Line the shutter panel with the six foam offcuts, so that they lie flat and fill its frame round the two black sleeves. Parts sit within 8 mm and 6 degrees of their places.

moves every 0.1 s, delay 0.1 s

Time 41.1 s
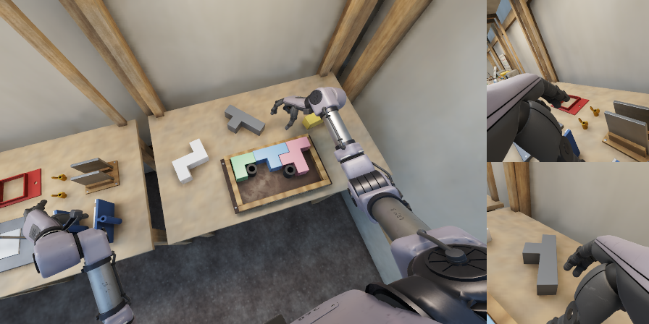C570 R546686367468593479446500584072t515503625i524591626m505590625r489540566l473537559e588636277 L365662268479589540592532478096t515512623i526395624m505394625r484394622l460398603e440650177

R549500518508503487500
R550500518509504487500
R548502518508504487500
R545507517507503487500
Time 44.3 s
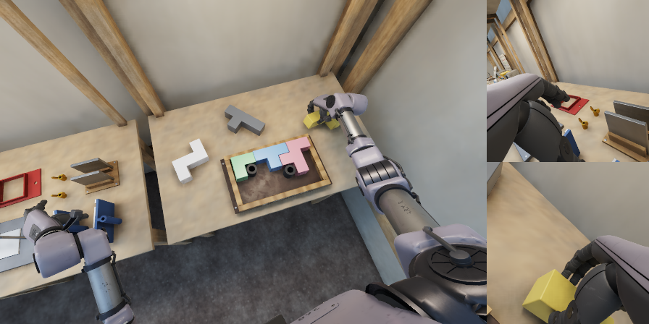C570 R583700381500600500453500588044t515513624i523573625m505573625r489541565l473537558e591631282 L365662268479589540592532478096t515512623i526395624m505394625r484394622l460398603e440650177

R499465496500506500500i500494499m500494498r500500497l500500497
R498473492500511500500t500512499i499493499m500493499r500500497l500500498
R498481488500516500500l500500498
R496488485500519501500m500493498r500500497l500500498
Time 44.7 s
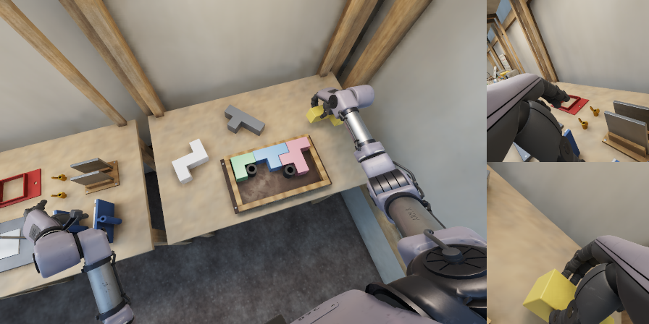C570 R582688378501600500467500594043t515514625i523572625m505572626r489541561l473537555e598634274 L365662268479589540592532478096t515512623i526395624m505394625r484394622l460398603e440650177

R496491484500520501500
R496493483500520500500t501513498m500494498r500501497l500501498
R496495482500520500500
R495497482500520500500
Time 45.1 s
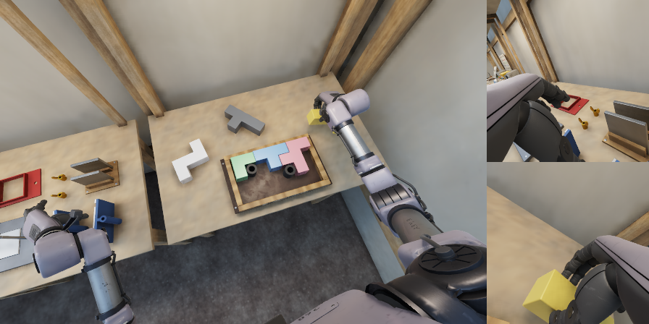C570 R581685371500600500495500600043t515514624i523572625m505572625r488541557l473538553e599638266 L365662268479589540592532478096t515512623i526395624m505394625r484394622l460398603e440650177

R495497482500520500500r500501498l500501499
R495498482499519500500
R496499482499520500500
R496500482500520500500r500501500l500501499
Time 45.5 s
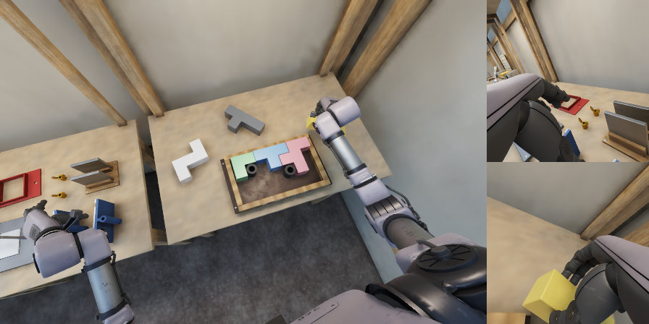C570 R579684363500600500523500597043t515514624i523572625m505572625r488542556l472539552e596642260 L365662268479589540592532478096t515512623i526395624m505394625r484394622l460398603e440650177

R495500482500520500500
R495500481500520500500
R496500481499519500500
R496500481499519500500
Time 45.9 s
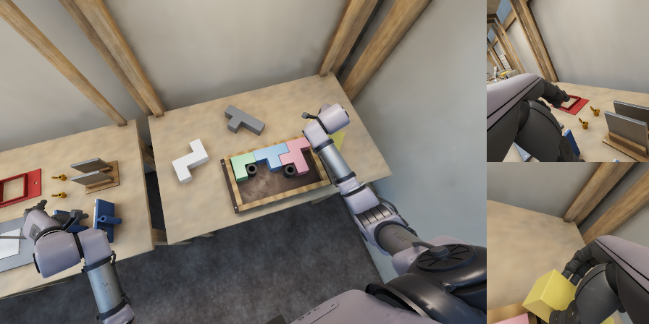C570 R577684355500600500549500587043t515514624i523572625m505572625r488543556l472540551e589646256 L365662268479589540592532478096t515512623i526395624m505394625r484394622l460398603e440650177

R496501482500519500500
R495501482500520500500
R495501482499519500500
R495500482499520500500
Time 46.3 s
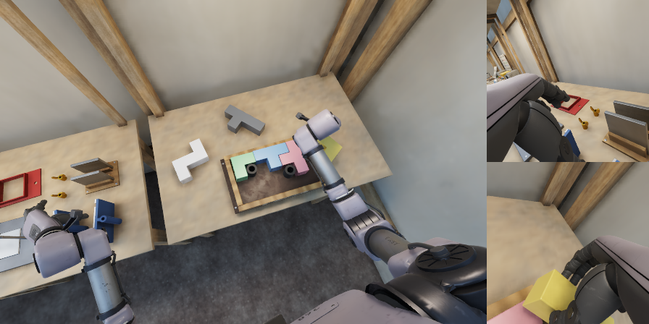C570 R575684348500600500571500570043t515514624i523572625m505572625r488543556l472540551e582649253 L365662268479589540592532478096t515512623i526395624m505394625r484394622l460398603e440650177

R496500482500519499500
R496501482500520499500
R496502482499519500500
R496502484499517500500
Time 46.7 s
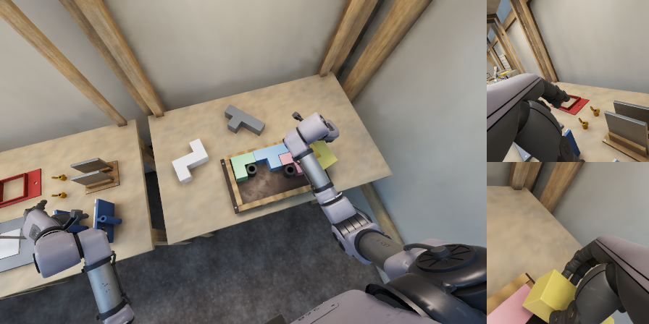C570 R573684340500600500588500547043t515514624i523572625m505572625r488543556l472540551e575651251 L365662268479589540592532478096t515512623i526395624m505394625r484394622l460398603e440650177

R497502486500515500500
R497503487500513500500
R497504487499510500500
R497506489499506500500
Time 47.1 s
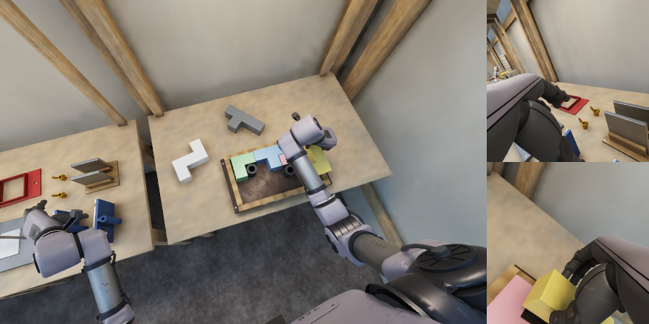C570 R572685335500600500595500530043t515514624i523572625m505572625r488543556l472540551e571651249 L365662268479589540592532478096t515512623i526395624m505394625r484394622l460398603e440650177

R498507492500503500500
R499505496
hold
R500500500499500500500
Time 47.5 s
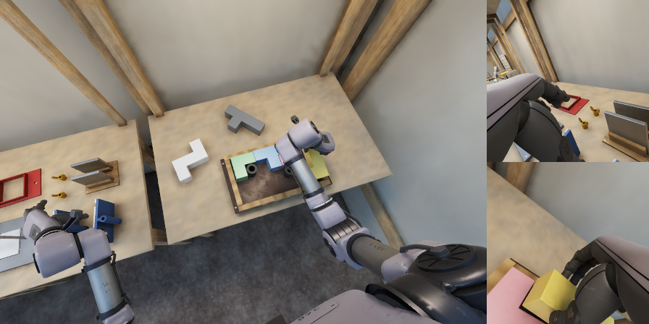C570 R572687333500600500596500527043t515514624i523572625m505572625r488543556l472540551e570652248 L365662268479589540592532478096t515512623i526395624m505394625r484394622l460398603e440650177

R500500500
hold
hold
R501501502496500499500
R502502503492500497500
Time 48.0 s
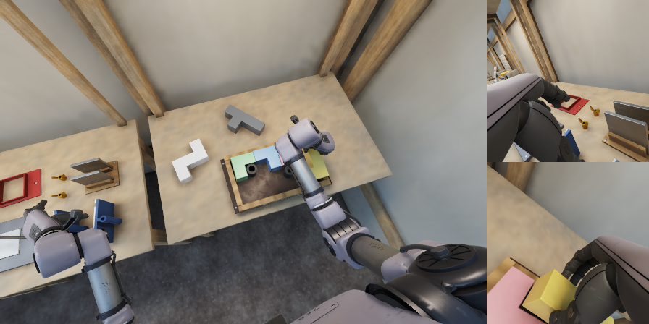C570 R572687332500600499596500527043t515514624i523572625m505572625r488543556l472540551e570652249 L365662268479589540592532478096t515512623i526395624m505394625r484394622l460398603e440650177

R502502505490500497500
R502503504490501497500
R501505502494501498500t502513499
R500507500498500499500
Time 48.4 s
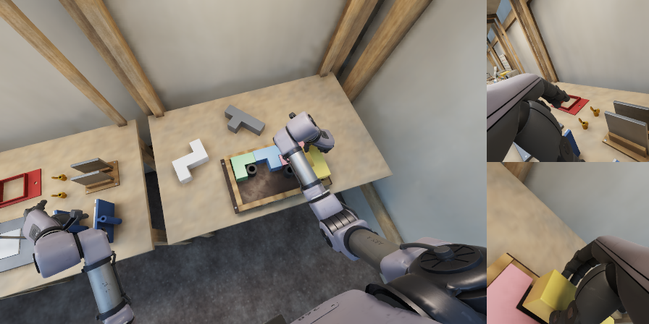C570 R573689334504599486596500526043t515514624i523572625m505572625r488543556l472540551e568650255 L365662268479589540592532478096t515512623i526395624m505394625r484394622l460398603e440650177

R500509499
R500511500
R498513501
R496515502
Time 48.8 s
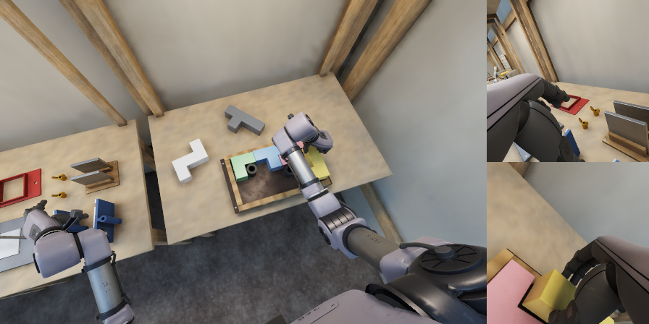C570 R573692334504599485596500527043t515514625i523572625m505572625r488543556l472540551e567650255 L365662268479589540592532478096t515512623i526395624m505394625r484394622l460398603e440650177

R497515501
R499514501
R501510500
R502507500500499500500
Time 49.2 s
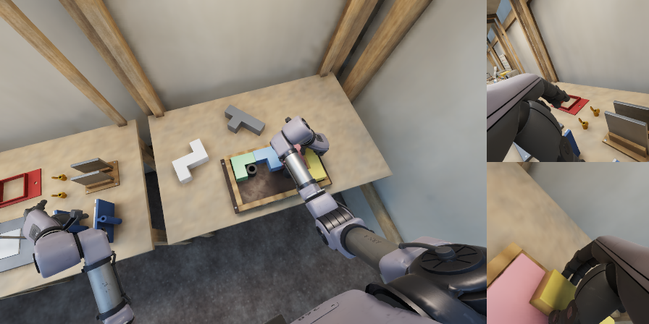C570 R572699334505599485596500527043t515514625i523572625m505572625r488543556l472540551e566650255 L365662268479589540592532478096t515512623i526395624m505394625r484394622l460398603e440650177

R502504500
R501503500
hold
hold
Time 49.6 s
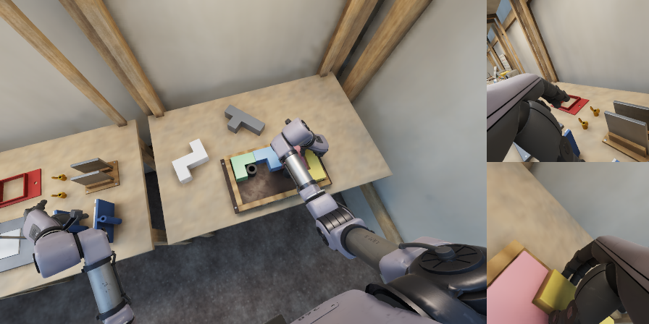C570 R572700334504599485596500528043t515514624i523572625m505572625r488543556l472540551e566650255 L365662268479589540592532478096t515512623i526395624m505394625r484394622l460398603e440650177

Rt501510499i500496499m500496499
R500502499t500503500i500499500m500499500
Rt500499500i500501500m500501500
hold
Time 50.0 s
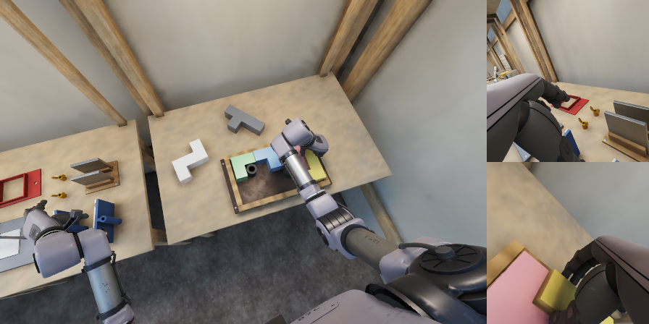C570 R572700334504599485596500528045t515513624i523573626m505573626r488543556l472540551e566650255 L365662268479589540592532478096t515512623i526395624m505394625r484394622l460398603e440650177

R500502499t500499500
R500500499t500499500i500501500m500501500
R500488499t500496500i500503500m500503500
R500476499t501493500i501509500m500509500r500499503l500499502
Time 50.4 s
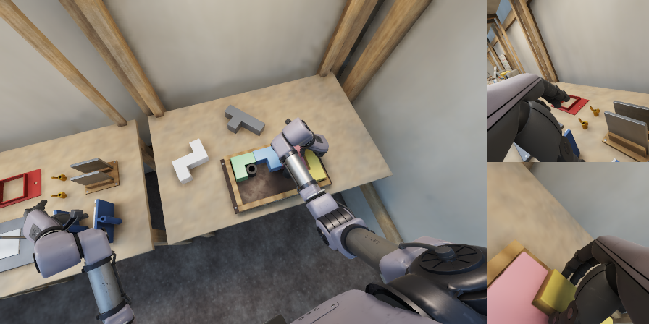C570 R572699334504599485596500528048t515511624i523575626m505575626r488543556l472540551e566650255 L365662268479589540592532478096t515512623i526395624m505394625r484394622l460398603e440650177

R500470500t501492500i501512500m500511500r500498506l501498505
R500474500t500492500i501512500m500512500r500497507l501498506
R500485500i501508500m500508500r500498506l500499505
R500494500t500498500r500499504l500500504
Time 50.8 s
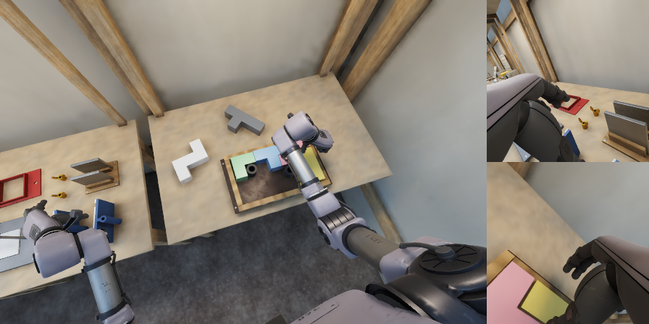C570 R572689334505599485596500528071t515502624i524589626m505589626r489540563l473538557e567650255 L365662268479589540592532478096t515512623i526395624m505394625r484394622l460398603e440650177

Rt500501500
Rt500502500
Rr500500501
B501505501
B501514504
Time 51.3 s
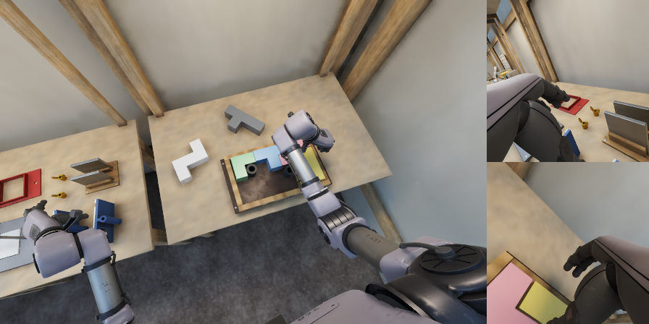C570 R572688334505599485596499528072t515503624i524590626m505590626r489540566l473538559e567650255 L365662268479589540592532478096t515512623i526395624m505394625r484394622l460398603e439650176

B502526507
R497501499 B503536510
B505546512
B505554514
